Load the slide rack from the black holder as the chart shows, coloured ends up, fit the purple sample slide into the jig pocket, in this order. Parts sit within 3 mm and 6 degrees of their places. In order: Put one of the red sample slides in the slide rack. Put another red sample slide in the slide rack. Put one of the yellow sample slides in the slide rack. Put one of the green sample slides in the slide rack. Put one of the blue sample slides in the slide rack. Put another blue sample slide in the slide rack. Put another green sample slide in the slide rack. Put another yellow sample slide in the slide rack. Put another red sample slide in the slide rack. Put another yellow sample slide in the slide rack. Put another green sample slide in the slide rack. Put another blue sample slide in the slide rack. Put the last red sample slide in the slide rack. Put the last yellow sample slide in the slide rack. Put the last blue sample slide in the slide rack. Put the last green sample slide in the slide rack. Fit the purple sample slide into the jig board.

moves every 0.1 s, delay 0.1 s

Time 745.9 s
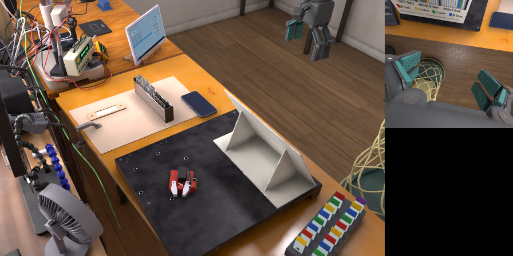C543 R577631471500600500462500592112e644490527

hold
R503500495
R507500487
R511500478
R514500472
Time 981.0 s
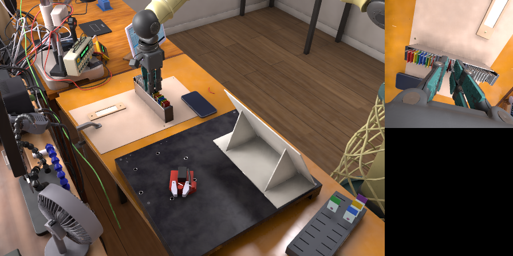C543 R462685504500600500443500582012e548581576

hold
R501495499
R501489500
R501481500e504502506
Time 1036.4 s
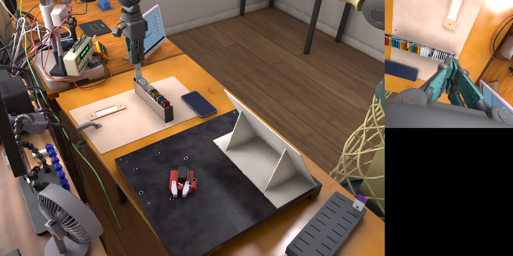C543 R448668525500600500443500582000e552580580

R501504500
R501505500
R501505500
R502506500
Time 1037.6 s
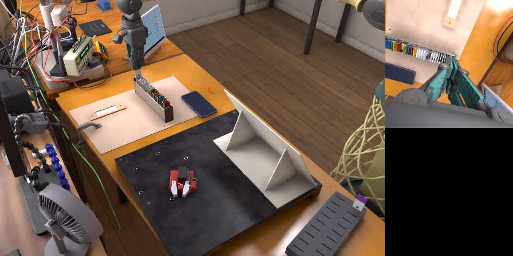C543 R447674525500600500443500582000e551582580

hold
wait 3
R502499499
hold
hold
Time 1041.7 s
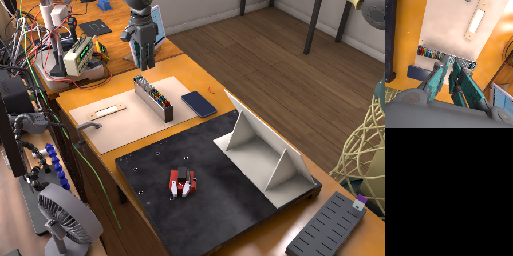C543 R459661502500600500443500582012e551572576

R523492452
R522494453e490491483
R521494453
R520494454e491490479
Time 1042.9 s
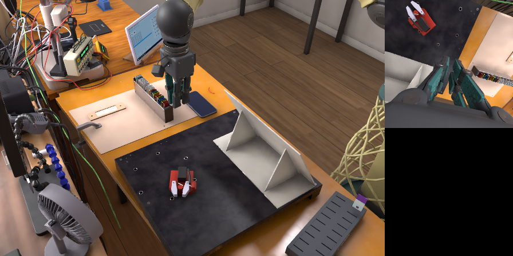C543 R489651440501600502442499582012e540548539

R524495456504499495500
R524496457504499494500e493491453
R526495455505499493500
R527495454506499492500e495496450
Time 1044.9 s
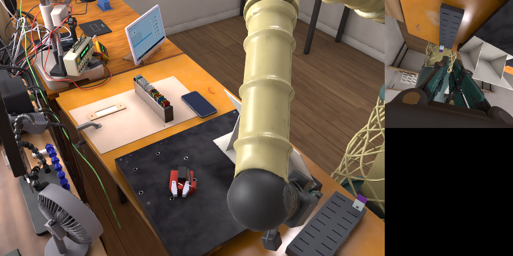C543 R552643349555567551433498574012e544561430

R545510514507499491500e498505500
R545511522506499491500
R542512527506499492500e493503509
R541514528506499493500
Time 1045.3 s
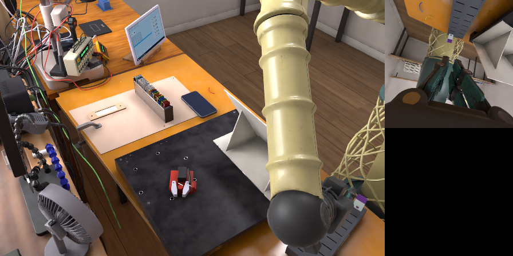C543 R569647354560555557432499573012e544562429

R539518528506499493500
R534526526505500494500e491514503
R528534524505500494500
R521537520504500495500
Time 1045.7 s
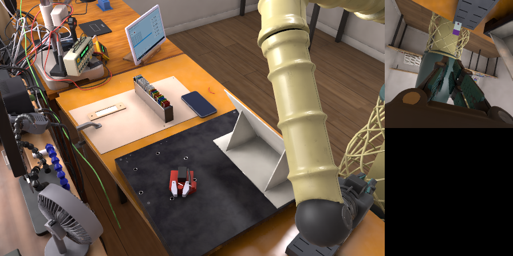C543 R588657367565543563430499572012e542565431

R515536517502500497500
R512530513501500499500e495518499
R510524511
R506517507
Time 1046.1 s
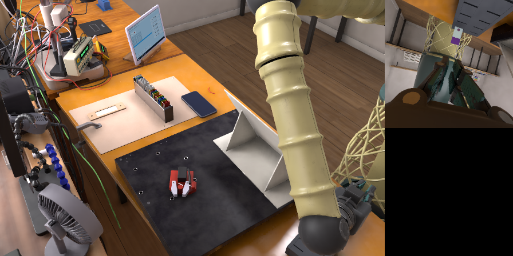C543 R594671373566538565430500571012e539574429

R504510504
R503504502
R501501501
hold
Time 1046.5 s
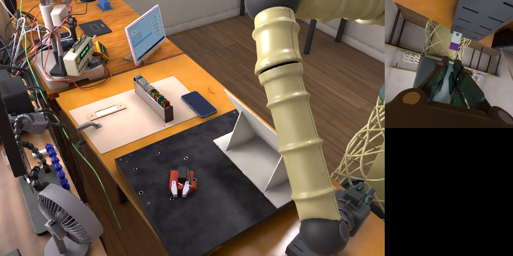C543 R596675375566538565430500571012e539577429

hold
R500500500
hold
R499500501
R499500501
R499500501
hold
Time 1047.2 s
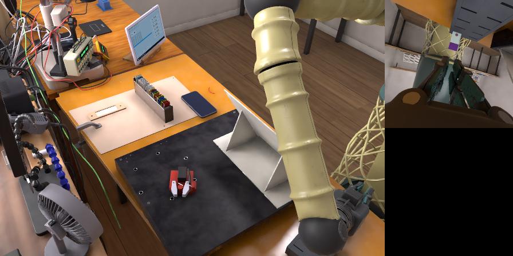C543 R595675375566538565430500572012e539577429

hold
hold
Re506492494
Re515481485
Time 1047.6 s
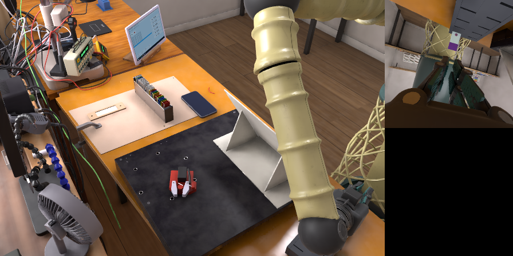C543 R595675376566538565430500572012e538577429

Re522476480
Re524476479
Re526477479
Re527478478
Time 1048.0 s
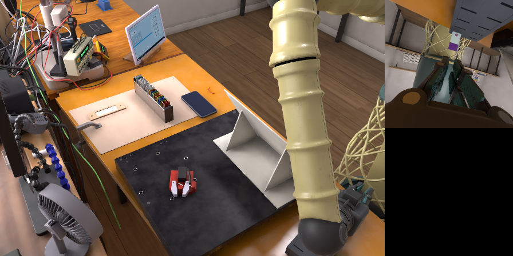C543 R595675375566538565430500572012e547568422

Re528480478
Re530481478
Re531484478
Re530487479
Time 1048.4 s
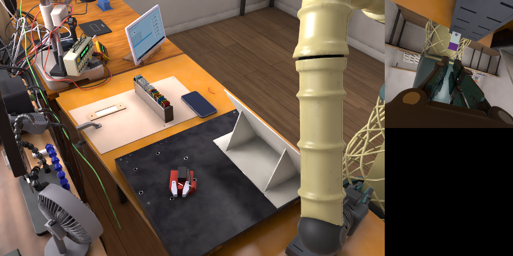C543 R595675375566538565430500572012e559559413

hold
hold
hold
R500503500500500500525
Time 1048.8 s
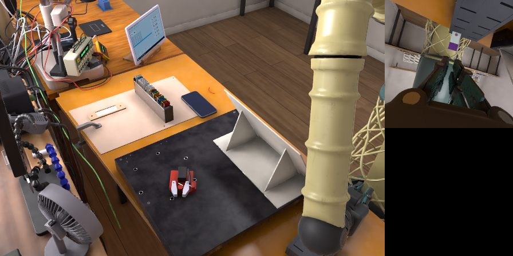C543 R595675375566538565430500572012e566555407

R502507501
R502513502
R502518502
R503521503500499499500
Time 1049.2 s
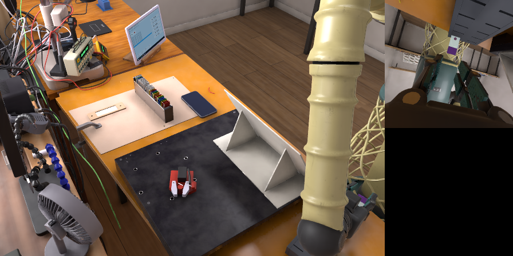C543 R596679376566538565430500572037e566557407

R505521504
R506518506
R507515507
R506511506
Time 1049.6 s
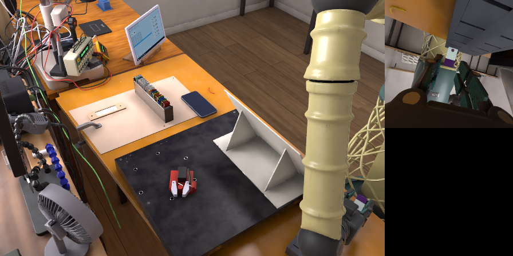C543 R598688378566537565430500571037e565564404

R505508505
R504506504
R504504504
hold
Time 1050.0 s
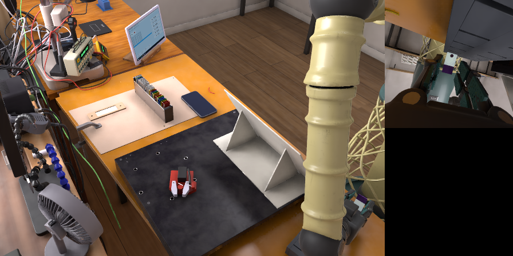C543 R600691380566537565430500571037e564566403

R501501501
R500500500
hold
hold
hold
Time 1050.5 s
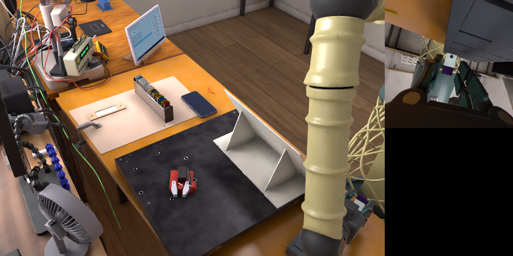C543 R600692380566537565430500571037e564566403

R502501501
R503502503
R504502504
R503502503
R502501502
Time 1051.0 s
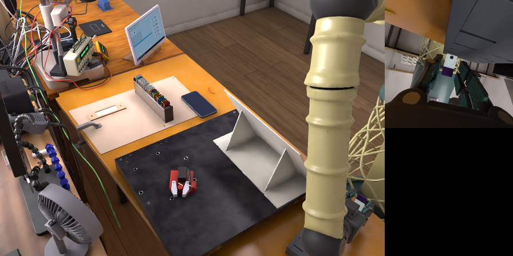C543 R601692381566537565430500571037e564566403

R502501502
hold
hold
hold
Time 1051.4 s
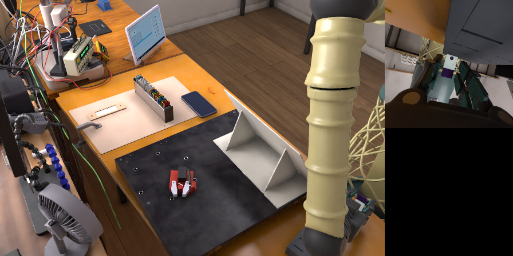C543 R602693382566537565430500571037e564566403

R500500500500500500463
hold
hold
hold
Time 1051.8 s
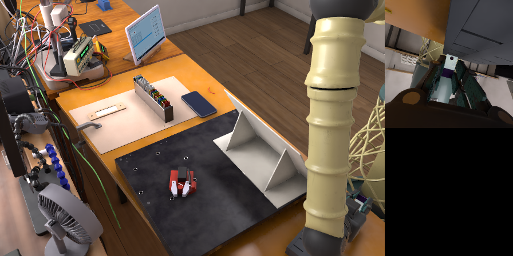C543 R602693382566537565430500571024e564566403

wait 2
R500496500
R501492500
R501489500
R501488501
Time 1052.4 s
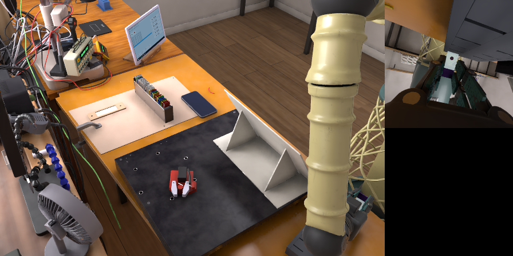C543 R602691382566537565430500571024e565565404

R500487501
R500486501
R501485501
R501482501
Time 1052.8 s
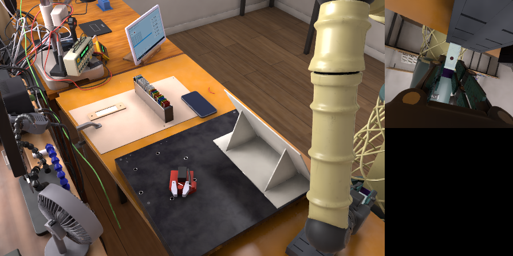C543 R602685383566538565430500571024e565560405

R501476501
R500469500
R497462497
R492458494499501501500
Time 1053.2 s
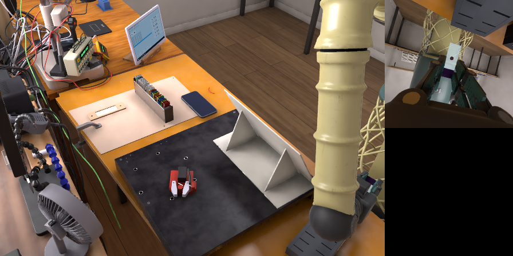C543 R602673383566538565430500571024e567551409

R486459487498501502500
R480462481498500503500
R474469474497500504500
R469474469496501505500
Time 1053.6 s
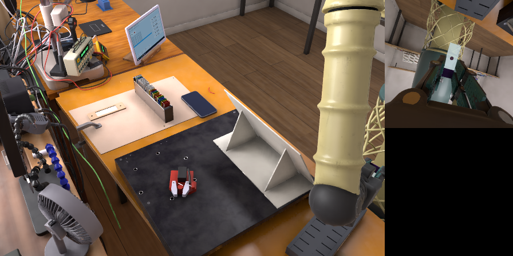C543 R595656376565543563430500572024e570539415

R466476468496501506500
R464478469495501506500
R462482470495501507500
R459486472495501507500
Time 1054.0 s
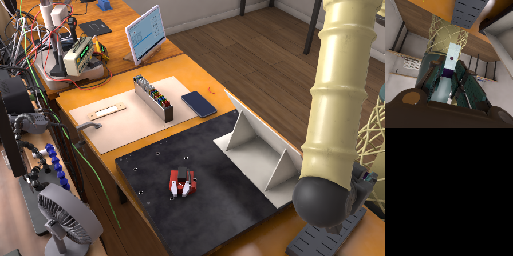C543 R580646363562553559431499573024e572537416

R457490473494501508500
R456493474493502508500
R455495477493502509500
R452497483493501509500
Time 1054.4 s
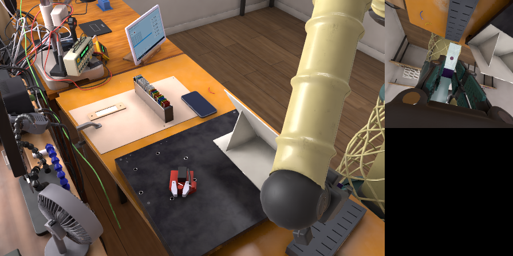C543 R561641351556564552434498575024e571539415

R449498493493501509500
R448499503493502510500
R450501514492502510500
R453503522492501510500
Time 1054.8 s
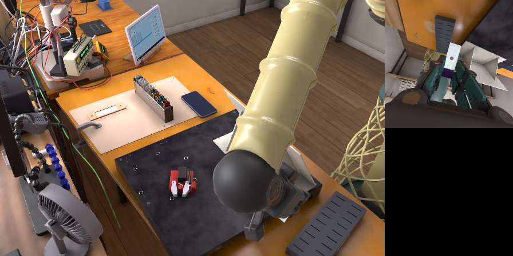C543 R539640350548576543436497577024e567542416

R457503529492501511500
R460503534492502511500
R464504538492502510500
R465505539493501510500e492479535
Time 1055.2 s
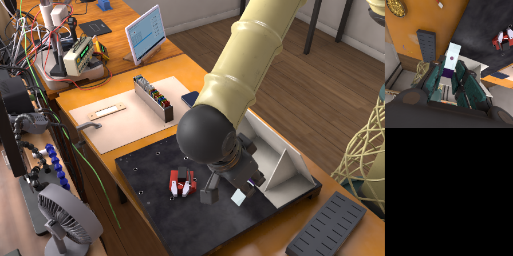C543 R521642363537587533438497579024e563535428

R466504539493501511500
R466504539493502511500
R467503540493502510500
R467503541493501510500
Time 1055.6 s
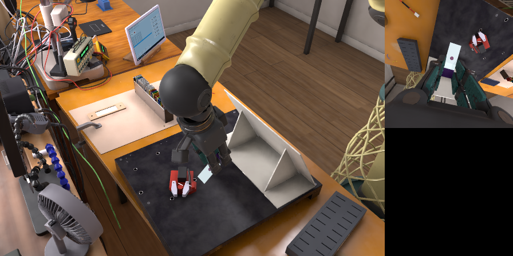C543 R506644380524595522441496581024e560526443

R466504540493501510500
R467504539493502509500e493490537
R467503540493502509500
R467504541493501509500
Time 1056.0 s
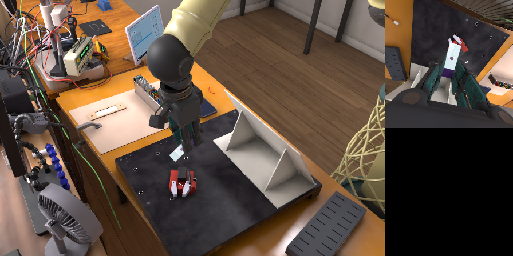C543 R492646398511599511443497582024e557521458

R468504540494501509500
R468505539495501508500
R469506539495501508500
R469508539494502508500
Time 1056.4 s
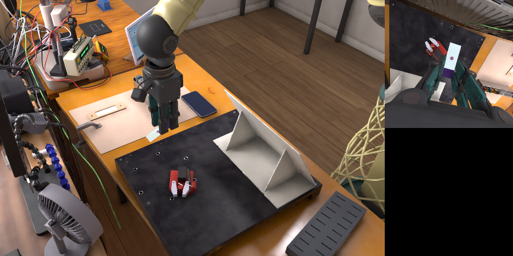C543 R477648415499600502445498583024e554519473

R470508541495502507500e491505536
R470507542496501506500
R471507541496501506500
R472509541496501506500
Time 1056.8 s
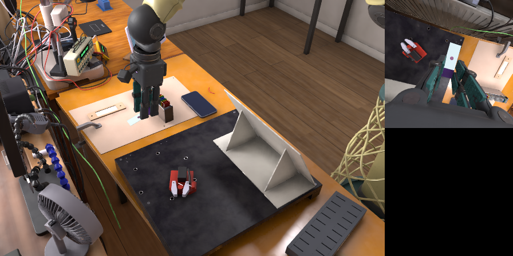C543 R464651434489599494447499585024e550521489

R473511541497501505500
R472512543497501504500
R472513543
R473513543
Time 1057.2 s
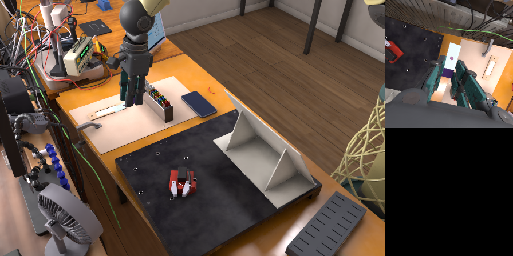C543 R452656452483598489448500585024e546526503

R475514542
R475514543e488521528
R474513544
R474512544
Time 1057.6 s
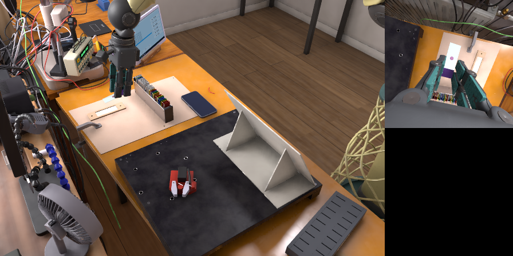C543 R440663471483598489448501585024e541535515

R476516543
R477518541
R478523538
R479528534
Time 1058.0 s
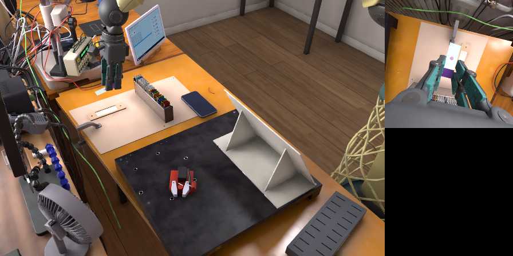C543 R429670490483598489448501585024e536546525

R484531525e489531512
R490531517
R496527509
R499521502
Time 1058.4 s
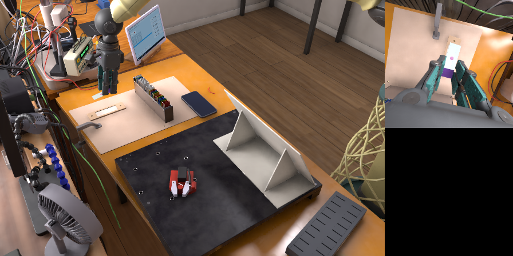C543 R423684501483598489448501585024e531560530

R501516499
R503512498
R503509497
R502508497
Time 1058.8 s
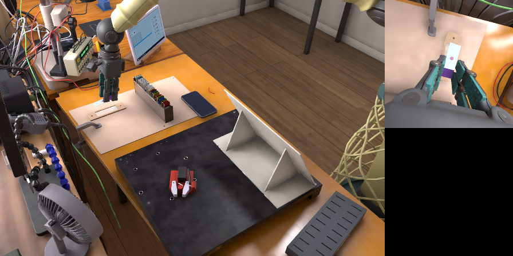C543 R423692501483598489448500586024e529564530

R502505498
hold
hold
hold
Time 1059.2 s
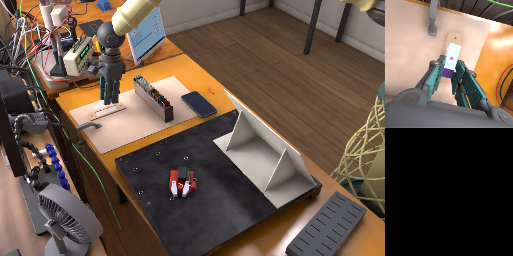C543 R423693500483598489448500585024e528565529

R500503500
R499506500
R500509500
R500511500
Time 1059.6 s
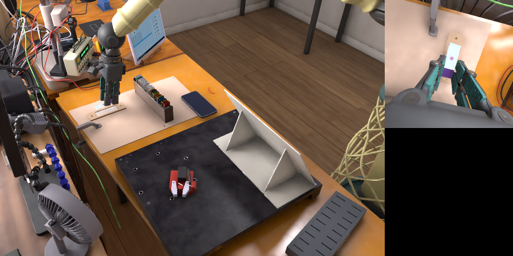C543 R423694500483598490448500585024e528566529

R500510500500500501500
R500507499
R502505498
R502504498
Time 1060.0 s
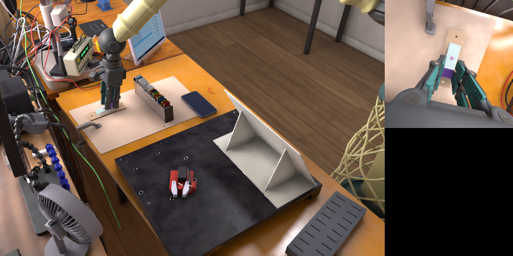C543 R423699500482598489448500585024e527569528

R502503499
R502502499
R502501499
R501501499
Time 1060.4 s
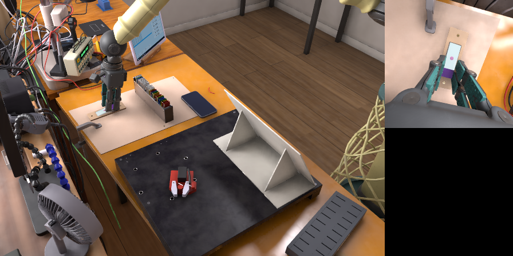C543 R423701500482598490448500585024e526569528

hold
hold
R500500501
hold
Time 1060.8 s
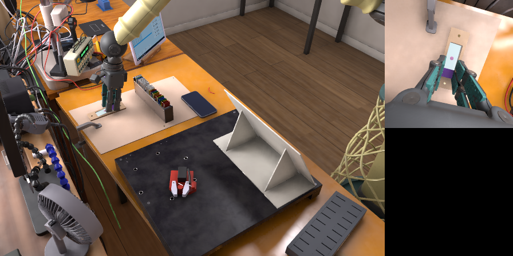C543 R423701500482598490448499585024e526570528

hold
hold
R500500500500500500514
R500500500500500500513
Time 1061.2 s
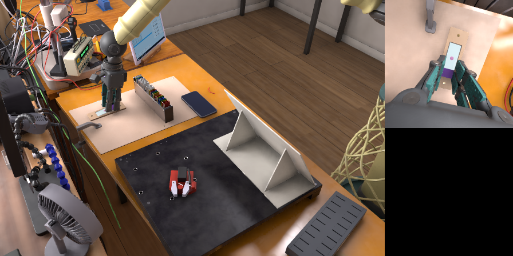C543 R423701500482598489448500585024e526571528

hold
hold
hold
hold
R501496499500500500540
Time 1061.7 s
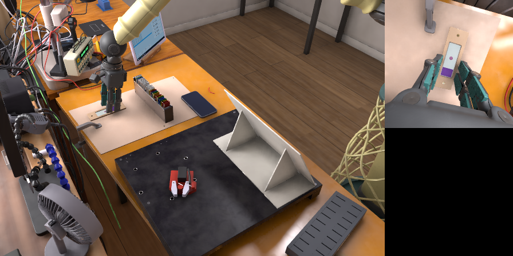C543 R423701500482598489448500585037e526571528

R501491499500500500540
R500484499500500500540
R501477499500500500540
R502469499500500500528
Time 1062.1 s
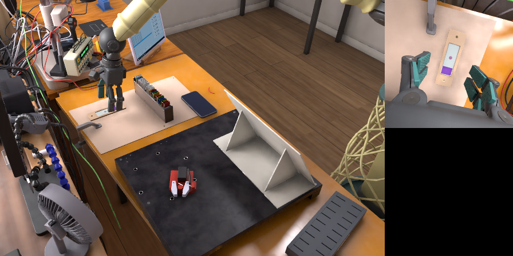C543 R423697500482598489448500585087e527569528

R502462499
R502456498e511478506
R502452498501500499500
R506452499503499497500
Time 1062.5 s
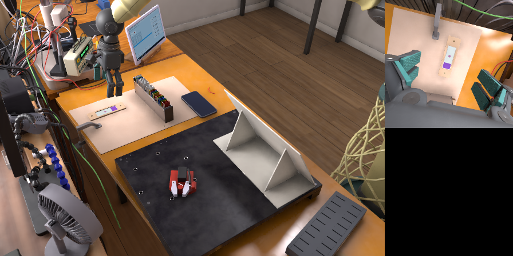C543 R423680500482598489448500586112e531559530

R511453500503499495500
R520457502504500494500
R528460504504500494500
R535467504504499493500e519471506
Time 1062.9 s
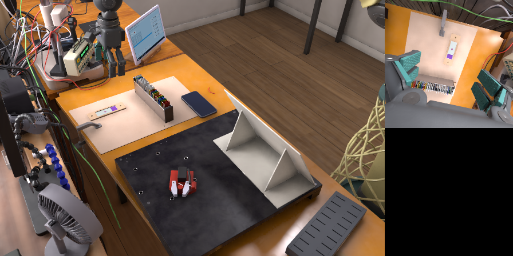C543 R430661500488599493448500585112e537546530

R539475504504499493500
R538482505503499494500
R536486505503499495500
R531488504502500496500
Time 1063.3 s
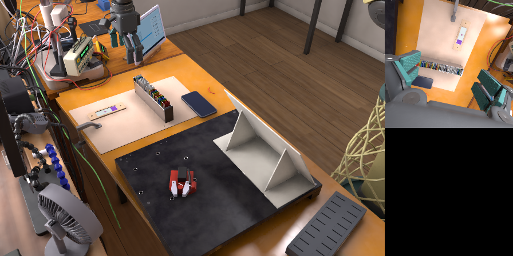C543 R446651503496600497447500585112e547533533

R524490502502500497500
R516494502
R510496501
R505497500
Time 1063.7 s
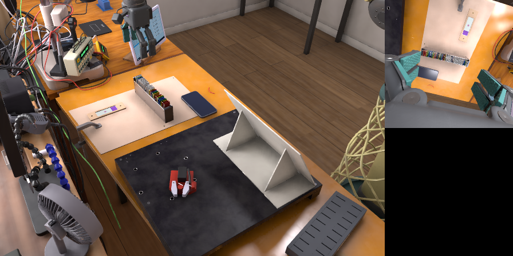C543 R455647504499600500446500584112e553526534

R503498500
hold
hold
hold
hold
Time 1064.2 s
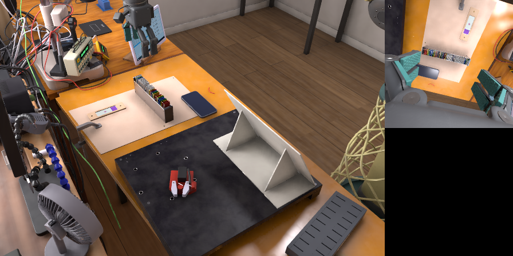C543 R456647504500600500446500584112e554525534

R501499499
R501499498
hold
hold
hold
